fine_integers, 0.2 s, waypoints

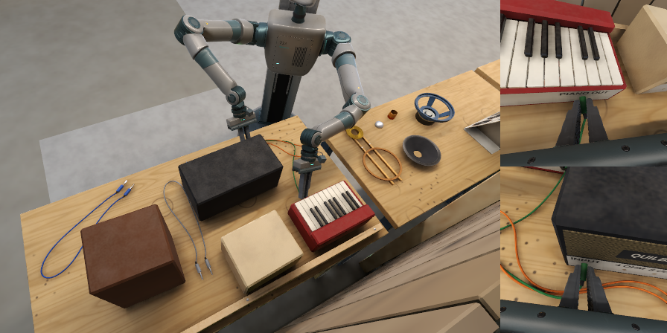R 689 -172 52, 44 31 -84, 57 -82 0, 13. L 903 98 53, 61 6 -79, 51 -79 34, 12. Base. Camera 1508 -156 1168, -54 1 -84, -11 99 8
68852,-17210,5231,-27328,-8626,-7991,1265,90298,9814,5289,26727,9414,9455,1249,0,0,0

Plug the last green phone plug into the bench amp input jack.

68998,-17122,5147,-27316,-8622,-7981,2766,90443,9907,5252,26667,9410,9531,2249,72,35,27
